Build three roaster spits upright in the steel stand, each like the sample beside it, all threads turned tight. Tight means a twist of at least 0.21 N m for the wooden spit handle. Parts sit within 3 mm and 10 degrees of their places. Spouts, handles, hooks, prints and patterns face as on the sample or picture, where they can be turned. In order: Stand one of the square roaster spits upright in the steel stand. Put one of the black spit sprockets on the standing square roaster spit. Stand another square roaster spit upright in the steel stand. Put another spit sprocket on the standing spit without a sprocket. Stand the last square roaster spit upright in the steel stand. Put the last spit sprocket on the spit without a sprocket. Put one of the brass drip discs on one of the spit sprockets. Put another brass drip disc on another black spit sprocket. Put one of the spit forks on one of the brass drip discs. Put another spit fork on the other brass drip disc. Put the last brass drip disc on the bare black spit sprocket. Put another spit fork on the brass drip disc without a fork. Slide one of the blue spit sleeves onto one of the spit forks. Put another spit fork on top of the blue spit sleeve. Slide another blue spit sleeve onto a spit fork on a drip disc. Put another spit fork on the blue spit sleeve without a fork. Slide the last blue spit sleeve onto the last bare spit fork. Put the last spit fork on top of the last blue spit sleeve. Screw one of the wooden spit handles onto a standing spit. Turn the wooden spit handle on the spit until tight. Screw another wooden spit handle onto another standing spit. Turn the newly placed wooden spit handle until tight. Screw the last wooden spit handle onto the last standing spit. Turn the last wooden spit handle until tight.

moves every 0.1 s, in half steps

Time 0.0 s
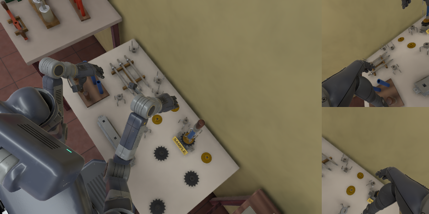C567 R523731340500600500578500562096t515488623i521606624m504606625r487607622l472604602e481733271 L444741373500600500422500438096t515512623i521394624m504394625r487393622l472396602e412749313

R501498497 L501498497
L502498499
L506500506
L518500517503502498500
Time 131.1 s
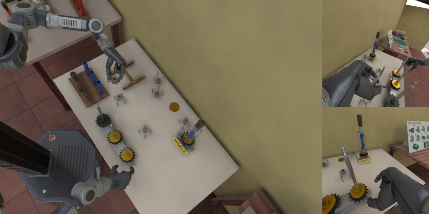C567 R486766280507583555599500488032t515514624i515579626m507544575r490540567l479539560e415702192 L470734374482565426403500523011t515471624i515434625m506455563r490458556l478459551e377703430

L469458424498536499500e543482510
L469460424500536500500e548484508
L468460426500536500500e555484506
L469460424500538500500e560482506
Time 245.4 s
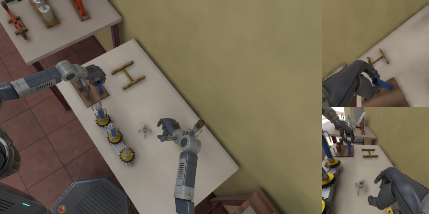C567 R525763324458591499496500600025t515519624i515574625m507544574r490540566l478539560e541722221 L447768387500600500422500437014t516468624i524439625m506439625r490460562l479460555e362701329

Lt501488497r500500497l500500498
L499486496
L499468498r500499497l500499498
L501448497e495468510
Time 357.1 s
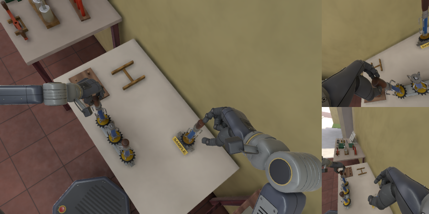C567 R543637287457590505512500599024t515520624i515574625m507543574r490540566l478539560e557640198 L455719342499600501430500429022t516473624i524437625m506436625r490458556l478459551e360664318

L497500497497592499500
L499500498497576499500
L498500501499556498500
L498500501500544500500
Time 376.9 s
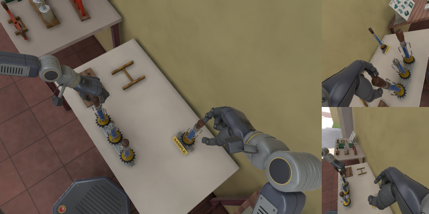C567 R544637288457590505512500599024t515520624i515574625m507543574r490540566l478539560e557640198 L455720342500600500400500493037t515479624i524427625m506427625r490460566l478461559e361632334

L500498494500456500500e483528484
L499500496499456498500
L498498501499456498500
L496498501500448500500
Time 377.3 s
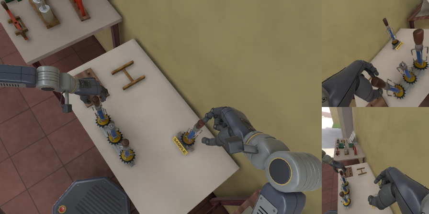C567 R543637287457590505512500599024t515520624i515574625m507543574r490540566l478539560e557640198 L455720342500600499408500461037t515479624i524427625m506427625r490460566l478461559e356643328

L498500501501428502500
L500500500503412501500
L501498502503402501500e557624440
L500498500503404501500
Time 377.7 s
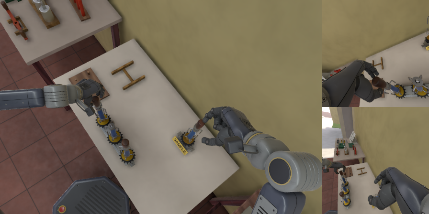C567 R543637287457590505512500599024t515520624i515574625m507543574r490540566l478539560e557640198 L455719342501600500453500412037t515479624i524427625m506427625r490460566l478461559e361670313

L499500498501422502500
L497502497501444502500
L495502497501472502500
hold
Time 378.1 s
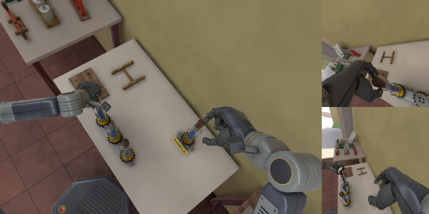C567 R544637287457590505512500599023t515520624i515574625m507543574r490540566l478539560e557640198 L455719342500600500486500401037t515479624i524427625m506427625r490460566l478461559e373682308

hold
L497500499
L499500498500500500500t500495500i500505500m500505500
hold
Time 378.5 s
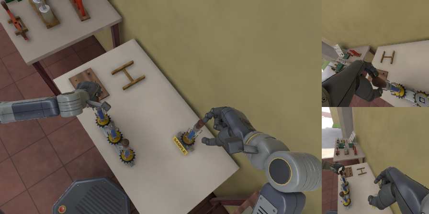C567 R543637287457590505512500599023t515520624i515574625m507543574r490540566l478539560e557640198 L455719342500600500486500401032t515477624i524430625m506430625r490460566l478461559e373682308

Lt500495500i500505500m500505500
Lt499496500i500505500m500505500
Lt499496500i500505500m500505500
Lt500499500i500501500m500501500
Lt501493498i499503499m500502499r500499499
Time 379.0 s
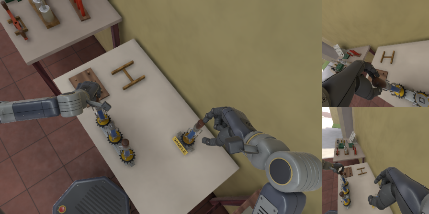C567 R544637287457590505512500599024t515520624i515574625m507543574r490540566l478539560e557640198 L455719342500600500486500401025t515474625i524434626m506434626r490460566l478461559e373682308

Lt501486496i499506498m500505497r500500497l501500497
L497500499500508500500t502482495i499508498m499508497e492490509
L497498499500528500500t501484495r500500497e469474516
L498498501500552500500t501483495i498509497m500509497r500500497l501500498
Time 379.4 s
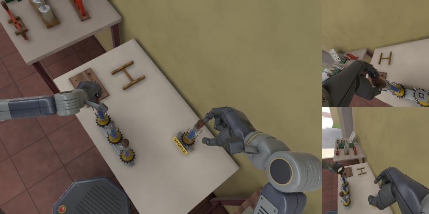C567 R544637287457590505512500599023t515520624i515574625m507543574r490540566l478539560e557640198 L455720342500600500471500404022t516472624i524435625m506435625r490460562l479461556e370679310

L498498501500578500500r500500497l501500498
L497500499500594500500m500508497r500500497l500500498e426402546
L497500497499596498500
L497500497497592499500i499509498r500499497l500500498
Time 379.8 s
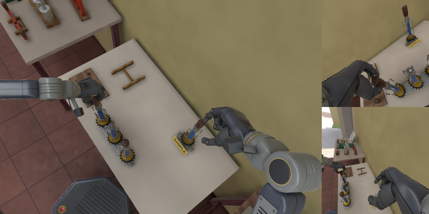C567 R543637287457590505512500599023t515520624i515574625m507543574r490540566l478539560e557640198 L455720342500600500417500445022t516472624i523435625m506435625r490460559l479460554e356659319

L497500499499574498500
L498500501499556498500
L500498500500548500500t500484495r499499499l500499499e529414547
L498498501500546500500e525454528
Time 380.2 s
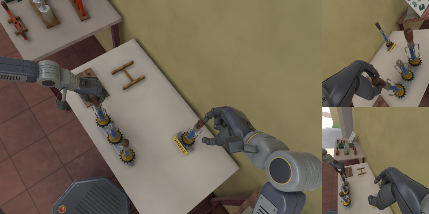C567 R544637288457590505512500599024t515520624i515574625m507543574r490540566l478539560e557640198 L455720342500600500401500485022t516472624i524435625m506435625r490459557l479460552e359635331

L498500501500548500500e510506505
L499500498500552500500t499484495r500499499l500499499
L499498496500556500500
L499498496499560498500
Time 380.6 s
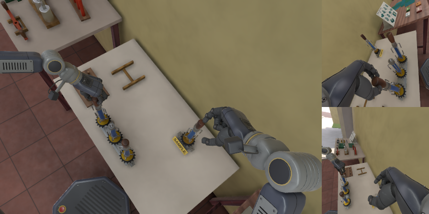C567 R543637287458590505512500599024t515520624i515574625m507543574r490540566l478539560e557640198 L455720342500600500403500524022t516472624i524435625m506435625r490458556l478459551e360640332

L499500498500576500500e543530516
L501500497500592500500
L501500497500600500500e585506538
L499500496500602500500
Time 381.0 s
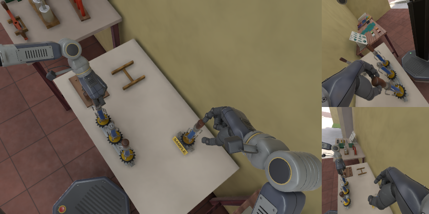C567 R544637288457590505512500599024t515520624i515574625m507543574r490540566l478539560e557640198 L455720342500600500441500581022t516472624i524435625m506435625r490458556l478459551e373645337

L497498499502602499500e601490533
L497498499502602499500
L497500497501602502500e607484519
L497498497501602502500
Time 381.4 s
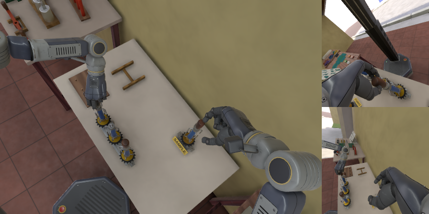C567 R543637288457590505512500599023t515520624i515574625m507543574r490540566l478539560e557640198 L455720342500600499515501599022t515472624i524435625m506435625r490458556l478459551e394642342

L497498499503602501500e590478505
L497500499502598499500
L497498499500582500500e558480499
L497498499501560502500
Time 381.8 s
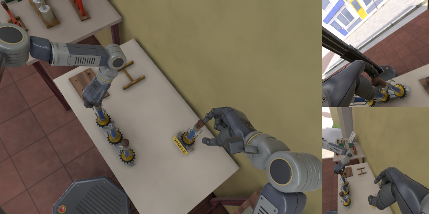C567 R544637287457590505512500599023t515520624i515574625m507543574r490540566l478539560e557640198 L455720342500600499573501568022t515472624i524435625m506435625r490458556l478459551e410638343

L497498499502532499500
L497498497500510500500
L496498499
hold
